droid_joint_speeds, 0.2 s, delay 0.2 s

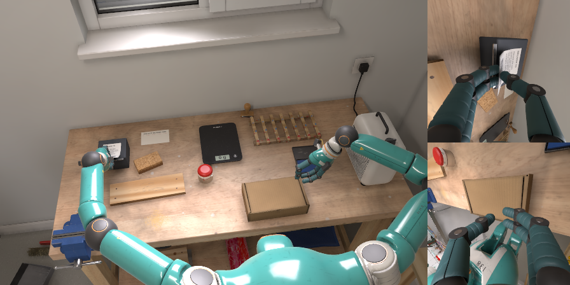R joints 79 77 -59 108 -63 70 -43, 434 -170 1036, 0 51 -86, -1 -86 -51, 13, tips 0 -15 146, 12 14 146, -12 14 146. L joints 76 74 -72 53 -76 44 -9, 671 546 987, 64 -1 -76, 76 -1 64, 0, tips 0 11 145, 12 -6 146, -12 -5 147. Torso joints 481. Base. Camera -310 202 2194, 64 -5 -77, -13 -99 -4

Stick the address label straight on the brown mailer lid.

[0.00, 0.00, 0.00, 0.00, 0.00, 0.00, 0.00, 0.90, 0.000, 0.000, 0.000, 0.000, 0.000, 0.000, 0.000, 0.000, 0.000, 0.19, -0.05, 0.03, -0.18, -0.01, 0.22, -0.07, 1.00, 0.000, 0.005, 0.004, 0.000, 0.006, -0.002, 0.000, 0.000, 0.000, 0.000, 0.000, 0.000, 0.00]
